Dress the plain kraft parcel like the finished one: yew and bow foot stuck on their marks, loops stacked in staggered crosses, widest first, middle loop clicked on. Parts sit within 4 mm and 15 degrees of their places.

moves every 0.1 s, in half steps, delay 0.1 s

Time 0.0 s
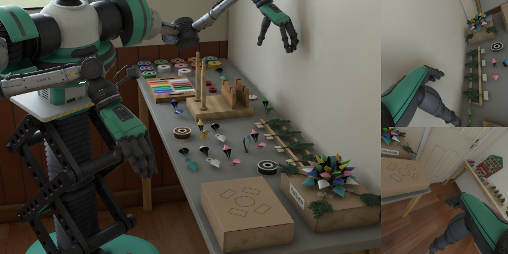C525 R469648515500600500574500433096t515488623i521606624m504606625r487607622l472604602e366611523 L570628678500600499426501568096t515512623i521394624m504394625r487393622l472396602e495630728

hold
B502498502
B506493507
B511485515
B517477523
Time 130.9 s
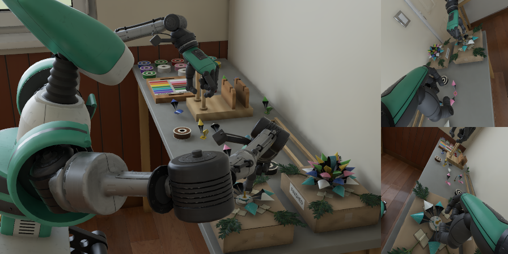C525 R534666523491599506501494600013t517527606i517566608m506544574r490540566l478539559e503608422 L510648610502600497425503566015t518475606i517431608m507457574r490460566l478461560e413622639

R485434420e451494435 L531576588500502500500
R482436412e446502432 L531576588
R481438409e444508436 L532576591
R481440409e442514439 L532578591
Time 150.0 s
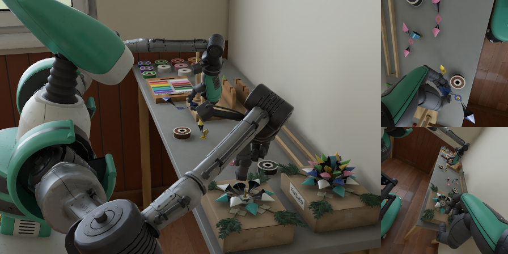C525 R525634477491599506501494600013t517527606i517566608m506544574r490540566l478539559e477615395 L504666640433562540438423516008t515465625i524442626m506442625r491460564l479461557e442615634

L534492388500430500500
L533490389501430498500
L533490389501430498500e543492474
L531490388498430499500e539488474
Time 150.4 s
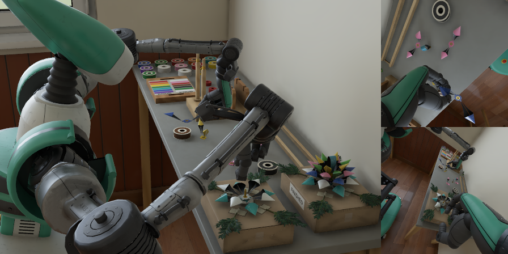C525 R525634477491599506501494600013t517527606i517566608m506544574r490540566l478539559e477615395 L510664618422562507437423488008t515465625i524442626m506442625r491460564l479461557e451615630

L529490388498430499500
L529488388500430500500
L526490389500430500500
L526490389500430500500e520492481
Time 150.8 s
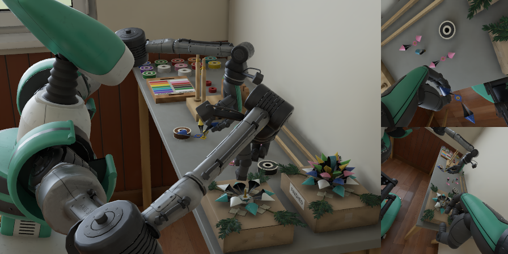C525 R525634477491599506501494600013t517527606i517566608m506544574r490540566l478539559e477615395 L518661590430563465453423456008t515465625i524442626m506442625r491460564l479461557e460613623

L525490392500428500500e518488482
L524488398500428500500e514490485
L520490407500432500500e513492486
L518490411500438500500e514490485
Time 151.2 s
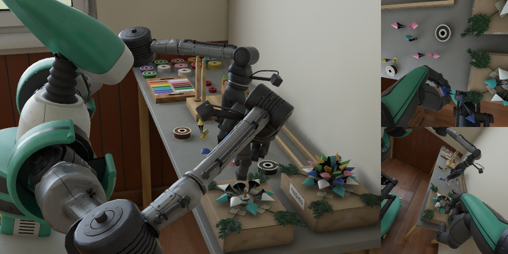C525 R525634477491599506501494600013t517527606i517566608m506544574r490540566l478539559e477615395 L524659566456563435480423439008t515465625i524442626m506442625r491460564l479461557e463611620

L521486406501444498500e520484476
L523484396499450497500e526484468
L520496403498454499500e527486466
L515502423498458499500
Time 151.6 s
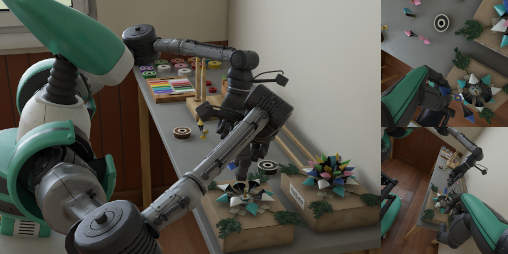C525 R525634477490599506501494600013t517527606i517566608m506544574r490540566l478539559e477615395 L530657545484563424504423436008t515465625i524442626m506442625r491460564l479461557e469608613

L506520459500472500500
L502526486
L502520501
L501508503
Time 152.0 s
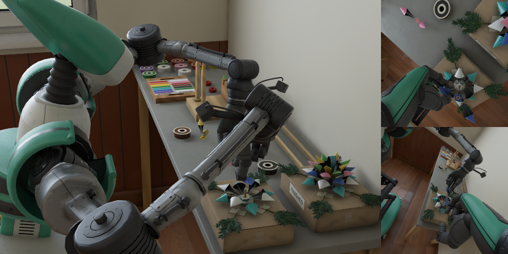C525 R525634477491599506501494600013t517527606i517566608m506544574r490540566l478539559e477615395 L532661537497563422515423437008t515465625i524442626m506442625r491460564l479461557e470609612

hold
hold
L506510505
L513520510
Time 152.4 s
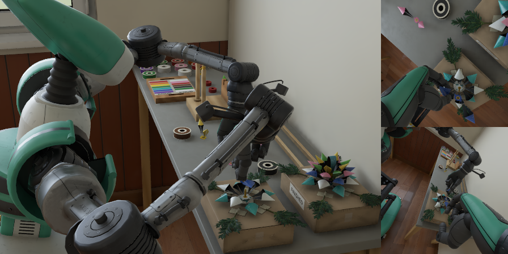C525 R525634477491599506501494600013t517527606i517566608m506544574r490540566l478539559e477615395 L532662538497563422514423437008t515465625i524442626m506442625r491460564l479461557e470609612

L508522506
L501518498
L495512496500500500500
L495508496
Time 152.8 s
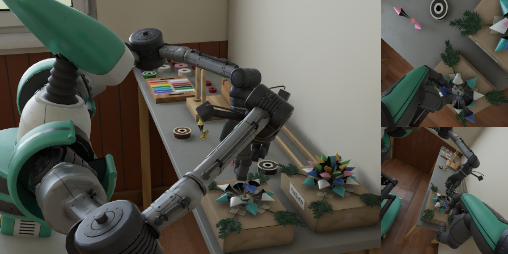C525 R525634477491599506501494600013t517527606i517566608m506544574r490540566l478539559e477615395 L533666538497563422515423437008t515465625i524442626m506442625r491460564l479461557e471611612

L497506496
L497506496
L498506499
L498506499
